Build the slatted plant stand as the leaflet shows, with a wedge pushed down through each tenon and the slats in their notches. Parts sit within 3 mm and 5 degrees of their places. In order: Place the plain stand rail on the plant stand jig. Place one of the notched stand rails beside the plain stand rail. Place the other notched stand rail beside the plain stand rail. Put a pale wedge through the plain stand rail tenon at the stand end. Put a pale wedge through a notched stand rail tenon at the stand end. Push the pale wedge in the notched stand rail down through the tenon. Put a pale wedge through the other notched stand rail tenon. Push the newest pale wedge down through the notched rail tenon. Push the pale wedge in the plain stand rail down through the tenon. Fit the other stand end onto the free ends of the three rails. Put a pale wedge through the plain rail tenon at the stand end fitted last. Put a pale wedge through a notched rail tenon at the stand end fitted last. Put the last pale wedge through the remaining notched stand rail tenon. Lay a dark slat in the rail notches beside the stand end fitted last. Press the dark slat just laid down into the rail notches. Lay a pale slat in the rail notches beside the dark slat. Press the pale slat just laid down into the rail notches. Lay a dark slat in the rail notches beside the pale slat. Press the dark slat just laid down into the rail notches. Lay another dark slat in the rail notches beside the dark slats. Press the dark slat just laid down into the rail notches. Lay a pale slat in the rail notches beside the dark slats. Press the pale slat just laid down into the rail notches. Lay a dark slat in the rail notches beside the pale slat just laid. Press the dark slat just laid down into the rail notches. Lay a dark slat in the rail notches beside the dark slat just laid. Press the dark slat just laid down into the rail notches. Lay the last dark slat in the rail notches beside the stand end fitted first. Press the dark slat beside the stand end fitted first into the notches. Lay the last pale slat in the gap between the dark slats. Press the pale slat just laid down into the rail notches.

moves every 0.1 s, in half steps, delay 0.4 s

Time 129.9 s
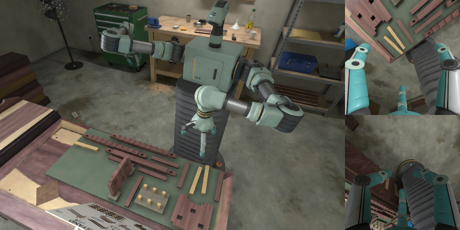C542 R438655561509599509600491497055t500464647i531518647m469518647e427585488 L535658391500600500412500548142t500582647i571459647m429459647e603606375

R496506486493502505500e507484497
R498504490e506488498
R499502494496502502500
hold
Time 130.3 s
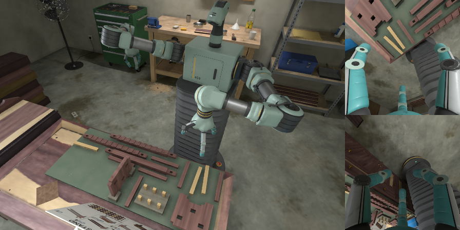C542 R436658557507600503600494495055t500464647i531518647m469518647e428581489 L535658391500600500412500548142t500582647i571459647m429459647e603606375

hold
hold
R504498500
R504508500e504510494 L503508501e498510501
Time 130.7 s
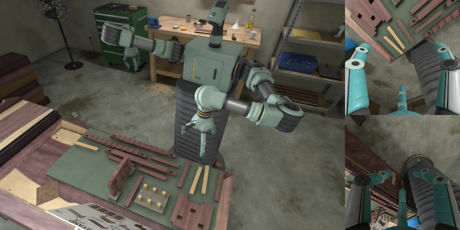C542 R435659555505600500600495494055t500464647i531518647m469518647e428579489 L535658391500600500412500548142t500582647i571459647m429459647e603606375

R504522500e504526494 L503524501e498526501
R503542501e502546495 L503544501e498546501
R503558501e500558496 L503558501e500560500
R503564501e498562496 L503564501e500564500
R503562501e498560496 L503562501e500562500
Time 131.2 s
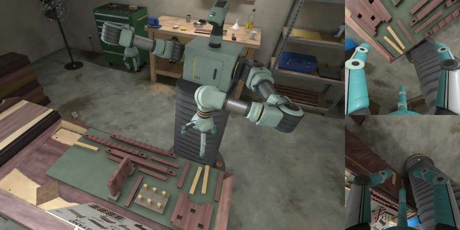C542 R435659555505600500600495493055t500464647i531518647m469518647e428580489 L535659391500600500412500548142t500582647i571459647m429459647e603608375

R503552501e500554496 L505554502e500556500
R503544501e502550495 L505544502e500550500
R503542501e504548494 L503542503e498548501
R503542501e504550494 L503542501e498548501
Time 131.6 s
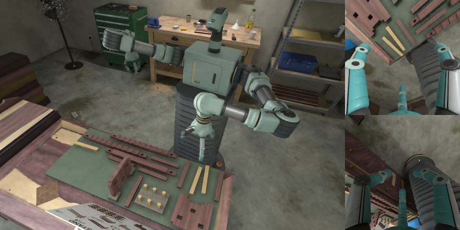C542 R435669555505600500600495493055t500464647i531518647m469518647e428590490 L535669391500600500412500548142t500582647i571459647m429459647e603618375

R503536501e506546493 L503538501e498544501
R503522501e506532493
L503508501
hold
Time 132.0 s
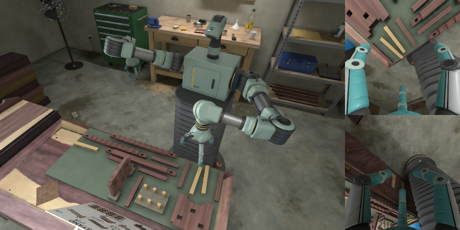C542 R435678555505600500600495493055t500464647i531518647m469518647e428598490 L535677391500600500412500548142t500582647i571459647m429459647e603626375

hold
hold
hold
hold
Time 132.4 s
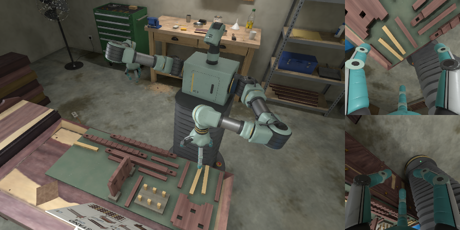C542 R435682555505600500600495493055t500464647i531518647m469518647e429602489 L535681391500600500412500548142t500582647i571459647m429459647e603629375

B500500501
B500499506
B499499515
B498498524
B498497533
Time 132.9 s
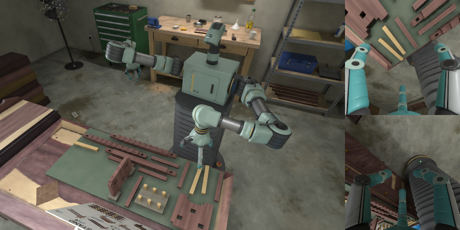C542 R435682555505600500600495493055t500464647i531518647m469518647e429602489 L535681391500600500412500548142t500582647i571459647m429459647e603629375

B498496540
B497496549
B496495556
B496494563
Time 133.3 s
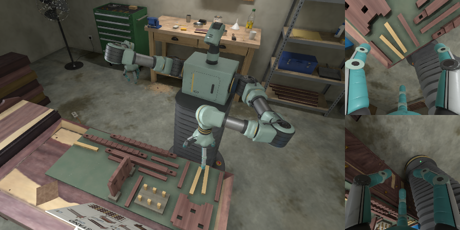C542 R432682548505600500600495499055t500464647i531518647m469518647e429602482 L541681390500600500410500543142t500582647i571459647m429459647e610629378

B496493568
B496493574
R503498501 B496493579
B495493584
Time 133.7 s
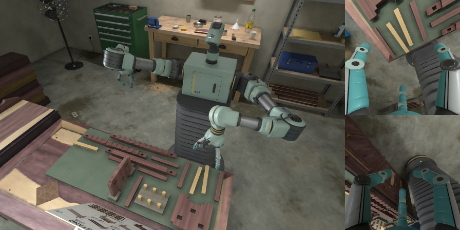C542 R425682531505600501599495514055t500464647i531518647m469518647e432602465 L556681391500600500404500529142t500582647i571459647m429459647e626629389

B495492587
B495492589
B495491590
B495491591
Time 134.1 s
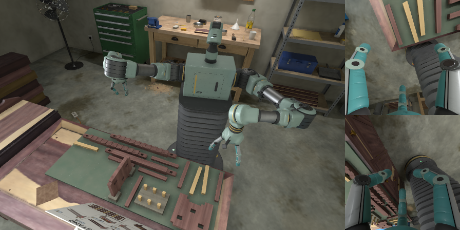C542 R420682504505600502594495535055t500464647i531518647m469518647e441602441 L578681395500600500400500508142t500582647i571459647m429459647e647629408

B495491591
L501498502 B495492590
B495492588
B495492585
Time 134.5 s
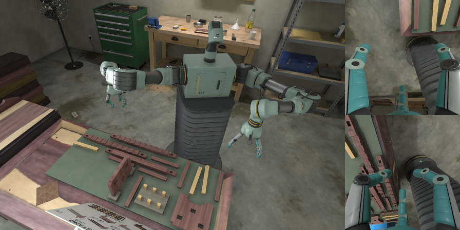C542 R422682472504600503582495557055t500464647i531518647m469518647e457602417 L602681406500600500401500483142t500582647i571459647m429459647e665629436

B495493581
B496493576
B496493571
B496494566
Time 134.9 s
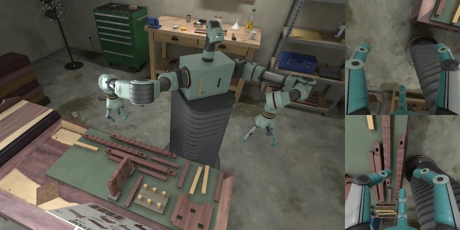C542 R431682443503600504566495575055t500464647i531518647m469518647e479602397 L622681422500600500409500460142t500582647i571459647m429459647e676629466

B496495559
B497495552
B498496544
B498497536
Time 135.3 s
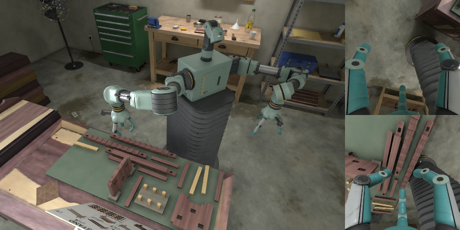C542 R443682420503600505549495587055t500464647i531518647m469518647e499602386 L634681438500600500418500442142t500582647i571459647m429459647e679629493

B498498528
B498498519
B500499510
hold
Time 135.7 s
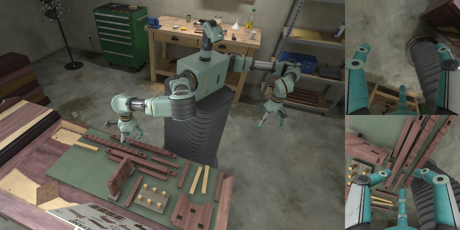C542 R454682408502600505538495592055t500464647i531518647m469518647e514602381 L641681450500600500427500432142t500582647i571459647m429459647e678629509

hold
hold
hold
hold
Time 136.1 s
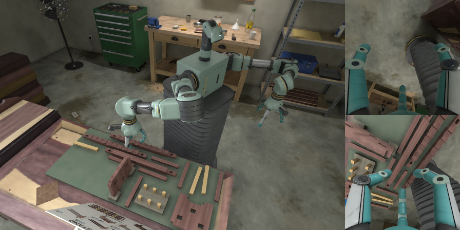C542 R457682405502600505535495594055t500464647i531518647m469518647e518602380 L642681454500600500429500430142t500582647i571459647m429459647e677629514

R500484504t500501500i499499500m501499500
R502474504t500505499i494497499m506497499
R506478508498500501500t500502500i498499500m502499500
R512498517496500502500t500505499i495497499m505497499
R521532524494500502500t500499500i501501500m499501500
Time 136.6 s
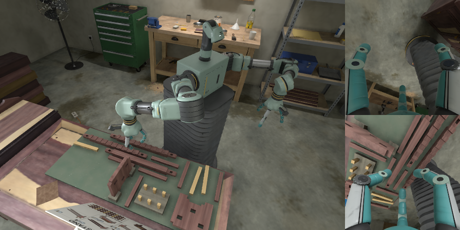C542 R457682405502600505535495594055t500464647i531518647m469518647e518602380 L642681453500600500429500430142t500582647i571459647m429459647e677629514

R528562525494500502500
R535598526494500502500
R533620525494500502500
R512632519e465578474
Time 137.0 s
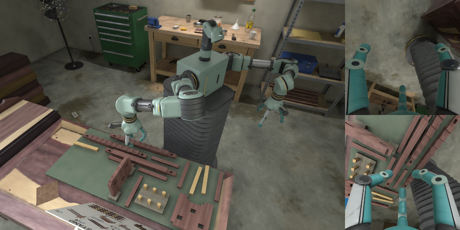C542 R458680406501600504535496594046t500469646i527515646m473515646e519601380 L642681453500600500429500430142t500582647i571459647m429459647e677629514

R488628507e448582476
R471608499e446574482
R472584495e456556489
R482556499e473538494
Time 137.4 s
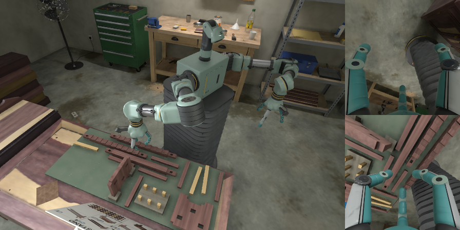C542 R463696409500600501535499594050t500467646i528517646m472517646e516610377 L642681453500600500429500430142t500582647i571459647m429459647e677629514

R494536501e486524497
R499518503e497514499
R501506502
hold
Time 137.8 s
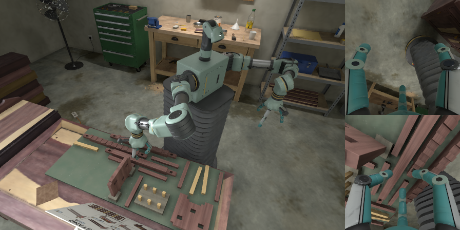C542 R459714409500600501535499594050t500467646i528517646m472517646e508621374 L642681453500600500429500430142t500582647i571459647m429459647e677629514

hold
hold
R504484505i500499500m500499500
R511472506t500505499i494496499m506496499
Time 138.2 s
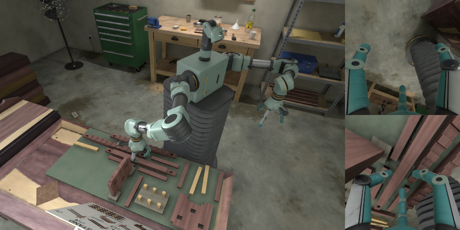C542 R459718409500600500535500594050t500467646i528517646m472517646e507623374 L642681454500600500429500430142t500582647i571459647m429459647e677630514

R524470511t500503500i498499500m502499500
R532480514500502500500t500504499i496498499m504498499
R513490520t500509497i489494496m511494496
R482496519503504501500t500501500i498499500m502499500
R436498523505508502500t500505499i493496498m507496498
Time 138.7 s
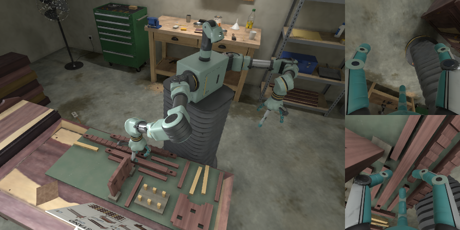C542 R460716409500600500535500594044t500469646i526515646m474515646e509620374 L642681453500600500429500430142t500582647i571459647m429459647e677629514

R399498524508510503500t500496503i506503503m494503503e427526503
R367498529509512505500t500497502m495503502e402534510
R347498533511512504500e391538514
R337498535511514506500e380538525
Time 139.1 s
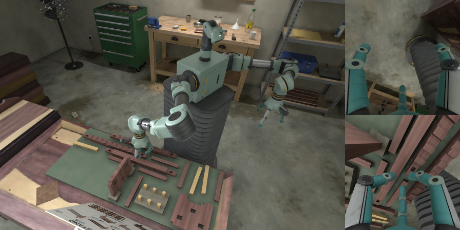C542 R461714412499600501536499593032t500474645i520512644m480512644e507620374 L643681453500600500429500430142t500582647i571459647m429459647e677629514

R336496538511514506500e384536530
R343496539511516506500
R355496538511514506500
R383504533509512507500
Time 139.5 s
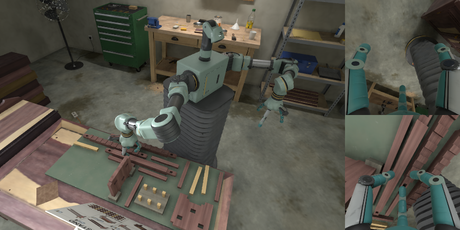C542 R439714416498600506542495590040t500472647i525514647m476514646e489626377 L642681453500600500429500430142t500582647i571459647m429459647e677629514

R413510526507508506500
R451516517
R475518508
R493514503
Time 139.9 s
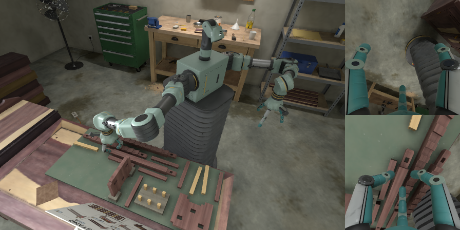C542 R414714422496599514550490586041t500471647i525514647m475514646e471631383 L642681453500600500429500430142t500582647i571459647m429459647e677629514

hold
hold
hold
hold
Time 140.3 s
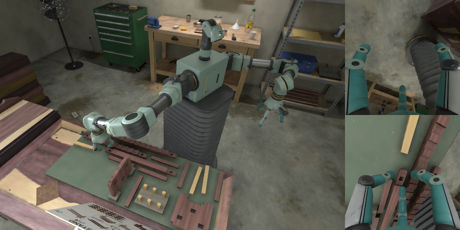C542 R405717425495599516553489584041t500471647i525514647m475514646e465633386 L642681453500600500429500430142t500582647i571459647m429459647e677629514

R500512504
R499526507
R497538508
R497538508
R498532505
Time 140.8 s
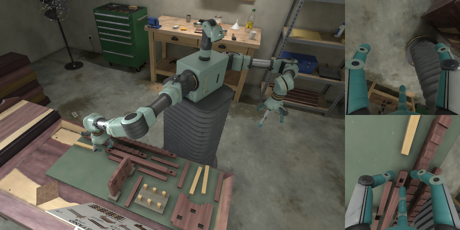C542 R405718425494599516553489584041t500471647i525514647m475514646e465633386 L642681453500600500429500430142t500582647i571459647m429459647e677629514

R500524504
hold
R500506500
R497500493
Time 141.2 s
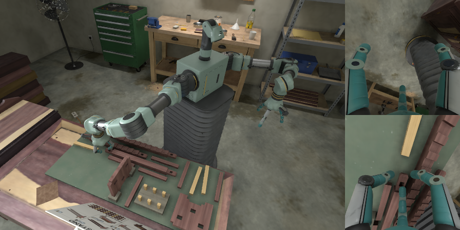C542 R404724426494599516553489584041t500471647i525514647m475514646e463635388 L642681453500600500429500430142t500582647i571459647m429459647e677629514

R495500483m499502501
R492498475m498501501
R491498469
R491498469m497498501
